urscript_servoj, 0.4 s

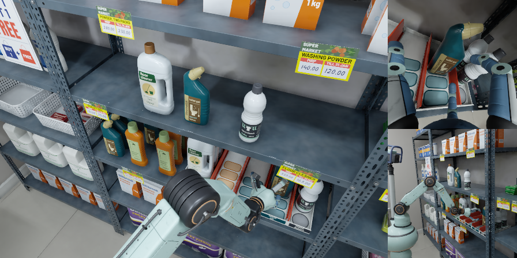R joints 29 42 106 -16 -46 96, 645 -313 154, 91 -29 -30, -28 -96 7, 114, tips 0 -99 138, 41 23 147, -42 24 147. Torso joints 313. Base. Camera -69 -287 1071, 66 30 -69, 41 -91 0
servoj([0.5097, 0.7244, 1.8573, -0.2831, -0.8031, 1.6815])
rq_move(51)
set_thumb([0.000, -0.099, 0.138])
set_index([0.041, 0.023, 0.147])
set_middle([-0.042, 0.024, 0.147])
set_torso([0.313])
set_base([0.000, 0.000, 0.0000])

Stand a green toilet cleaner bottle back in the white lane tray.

servoj([0.4459, 0.4963, 2.1096, -0.2323, -0.8281, 1.6586])
set_index([0.040, 0.023, 0.147])
set_middle([-0.043, 0.025, 0.147])
